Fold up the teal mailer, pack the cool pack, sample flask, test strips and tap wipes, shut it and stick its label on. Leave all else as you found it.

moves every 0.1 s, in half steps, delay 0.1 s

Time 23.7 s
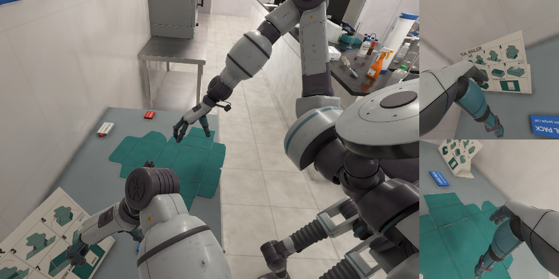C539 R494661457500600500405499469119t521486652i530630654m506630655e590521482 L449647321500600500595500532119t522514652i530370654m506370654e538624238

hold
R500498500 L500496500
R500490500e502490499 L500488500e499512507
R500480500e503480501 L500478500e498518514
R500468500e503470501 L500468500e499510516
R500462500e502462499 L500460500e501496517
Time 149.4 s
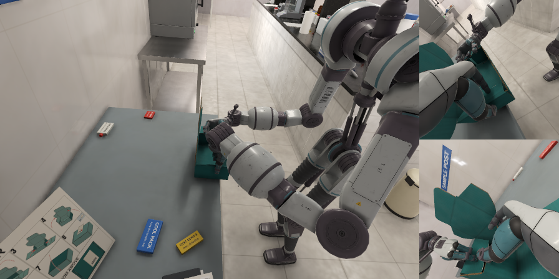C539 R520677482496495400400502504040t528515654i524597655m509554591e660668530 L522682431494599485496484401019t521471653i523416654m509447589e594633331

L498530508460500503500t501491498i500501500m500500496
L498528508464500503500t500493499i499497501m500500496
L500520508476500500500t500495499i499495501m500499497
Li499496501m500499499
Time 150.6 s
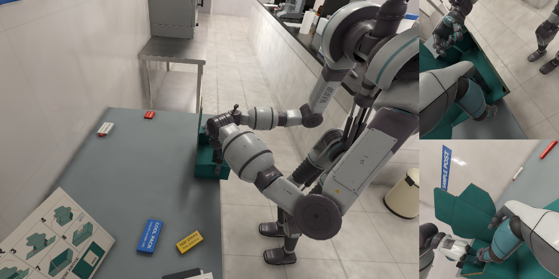C539 R520677482496495400400502504040t528516654i524597655m509554591e660668530 L522686430493590456497456410018t522470652i523419653m509445583e585633340

L500510500t501477495i502514496
L500510498i502516496
L500510498498502500500t502478495i503517495
L500510498t502478495i503517495m500500499
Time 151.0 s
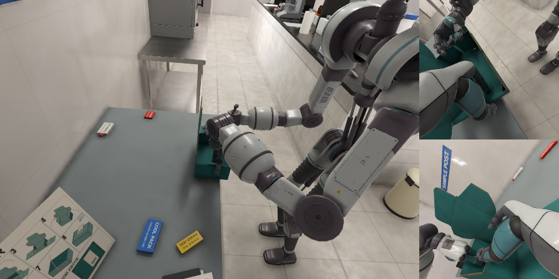C539 R520677482496495400400502504040t528516654i524597655m509554591e660668530 L522686429493590457497457410014t522466652i523419653m509445583e585633339

L500510498t502479495i503517495
L500510498t502480495i503516495
L500508500t502481494i502516494
R498512502 L500506500500500498500t502478493i503518493m500500499
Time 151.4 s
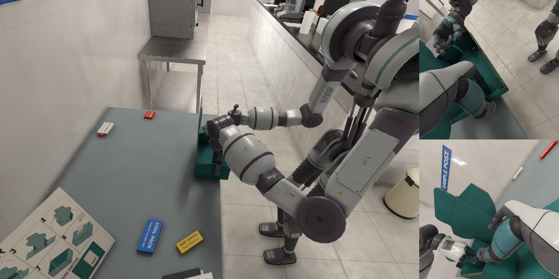C539 R520677482496495400400502504040t528516654i524597655m509554591e660668530 L522687428492590458496457410005t522460651i524425652m509445582e586633337

R498502502 L500500500510500498500t502478493i502514495
R496494500 L498498498520500498500t502478493
R498494500 L498496494526500498500t502477492i503517494m500499499
Rm500500501 L500494492528500500500t503476491i504520492
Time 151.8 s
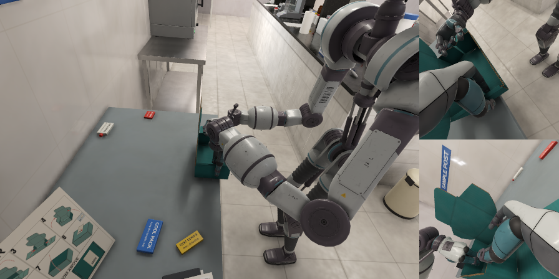C539 R519676483496495400400503504042t524515654i522600654m509554591e660668530 L522687428493593464496464407000t523455651i525429651m509445581e589633335

Rt499499500 L502494492528500500500t503474490i504521491m500500499
L502494492530500498500t503471489i503521491
L502496494534500495500t502469488i502521491m500501499
L500496492538498497500t503468487
